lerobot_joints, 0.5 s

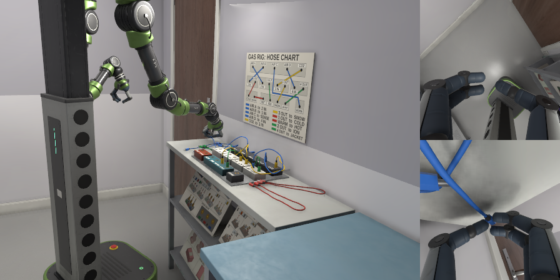R joints -5 20 62 -8 -41 -103, 698 -98 877, 33 56 -76, -64 73 26, 3, tips 0 -11 130, 12 12 131, -12 6 130. L joints 27 -14 140 29 -110 100, 359 341 1059, 11 31 -94, 48 -85 -23, 16, tips 0 17 130, 12 -16 131, -12 -16 131. Torso joints 744. Base. Camera -721 -1387 1334, 72 65 -24, 68 -73 3
{"right_j1.pos": -5.5, "right_j2.pos": 20.1, "right_j3.pos": 62.4, "right_j4.pos": -8.4, "right_j5.pos": -41.3, "right_j6.pos": -102.7, "right_grip.pos": 2, "right_thumb_x.pos": 0.0, "right_thumb_y.pos": -10.5, "right_thumb_z.pos": 130.2, "right_index_x.pos": 11.5, "right_index_y.pos": 12.3, "right_index_z.pos": 131.0, "right_middle_x.pos": -11.5, "right_middle_y.pos": 6.4, "right_middle_z.pos": 129.6, "left_j1.pos": 26.7, "left_j2.pos": -13.9, "left_j3.pos": 140.4, "left_j4.pos": 28.6, "left_j5.pos": -110.0, "left_j6.pos": 100.0, "left_grip.pos": 12, "left_thumb_x.pos": 0.0, "left_thumb_y.pos": 16.9, "left_thumb_z.pos": 129.8, "left_index_x.pos": 11.5, "left_index_y.pos": -15.7, "left_index_z.pos": 130.8, "left_middle_x.pos": -11.5, "left_middle_y.pos": -15.9, "left_middle_z.pos": 130.7, "t1.pos": 744.4, "forward.pos": 0.0, "left.pos": 0.0, "turn_left.pos": 0.0}

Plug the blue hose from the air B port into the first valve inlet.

{"right_j1.pos": -5.5, "right_j2.pos": 20.1, "right_j3.pos": 62.4, "right_j4.pos": -8.4, "right_j5.pos": -41.2, "right_j6.pos": -102.8, "right_grip.pos": 0, "right_thumb_x.pos": 0.0, "right_thumb_y.pos": -8.7, "right_thumb_z.pos": 129.2, "right_index_x.pos": 11.5, "right_index_y.pos": 7.6, "right_index_z.pos": 128.2, "right_middle_x.pos": -11.5, "right_middle_y.pos": 6.6, "right_middle_z.pos": 129.8, "left_j1.pos": 26.7, "left_j2.pos": -14.0, "left_j3.pos": 140.4, "left_j4.pos": 28.6, "left_j5.pos": -110.0, "left_j6.pos": 100.0, "left_grip.pos": 12, "left_thumb_x.pos": 0.0, "left_thumb_y.pos": 16.6, "left_thumb_z.pos": 129.9, "left_index_x.pos": 11.5, "left_index_y.pos": -16.4, "left_index_z.pos": 130.8, "left_middle_x.pos": -11.5, "left_middle_y.pos": -16.0, "left_middle_z.pos": 130.7, "t1.pos": 744.4, "forward.pos": 0.0, "left.pos": 0.1, "turn_left.pos": 0.0}
